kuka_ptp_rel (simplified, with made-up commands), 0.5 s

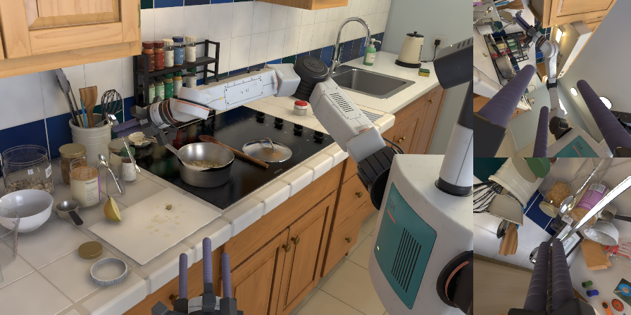R joints 143 60 41 105 35 67 -25, 759 -447 1129, 82 -34 -47, -40 26 -88, 8. L joints 85 51 71 108 65 -67 -37, 540 1 1057, 0 -88 47, 0 47 88, 82. Torso joints 662. Camera 598 690 1618, -13 -89 -44, -99 11 8

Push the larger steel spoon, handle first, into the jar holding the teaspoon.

R: PTP_REL {A1 -7.32, A2 7.43, A3 1.09, A4 1.93, A5 -33.10, A6 -9.90, A7 16.44}
R: GRIP(0.0)
L: PTP_REL {A1 0.01, A2 0.02, A3 0.01, A4 -0.01, A5 0.00, A6 -0.02, A7 0.05}
